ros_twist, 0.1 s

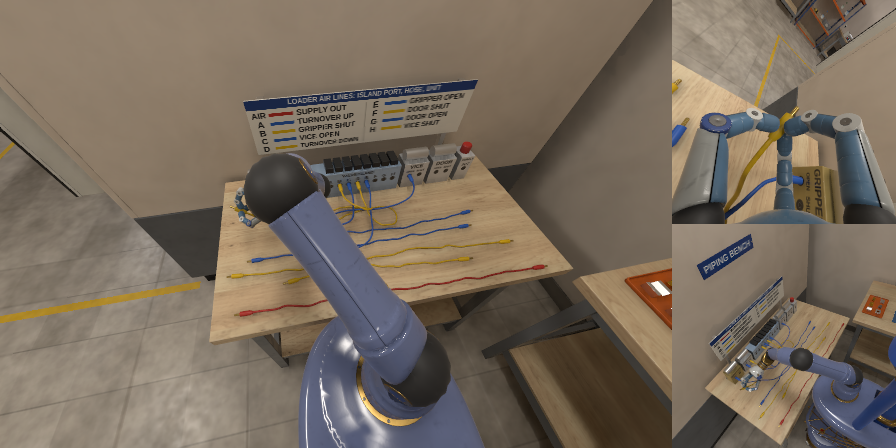R 550 309 152, 22 90 -39, 96 -12 27, 9, tips 0 -14 133, 8 4 129, -12 8 133. Base. Head -12 52. Camera 14 135 710, 60 -13 -79, -21 -98 0

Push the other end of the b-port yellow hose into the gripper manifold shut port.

twist: {linear: {x: 0.019, y: -0.094, z: 0.005}, angular: {x: 0.18, y: 0.26, z: -1.08}}
gripper: {position: 0.000}
thumb: {thumb_x: 0.000, thumb_y: 0.010, thumb_z: -0.010}
index: {index_x: 0.000, index_y: 0.000, index_z: 0.000}
middle: {middle_x: 0.015, middle_y: -0.010, middle_z: -0.015}
cmd_vel: {linear: {x: 0.000, y: 0.000}, angular: {z: 0.00}}
head: {pan: 0.00, tilt: 0.00}
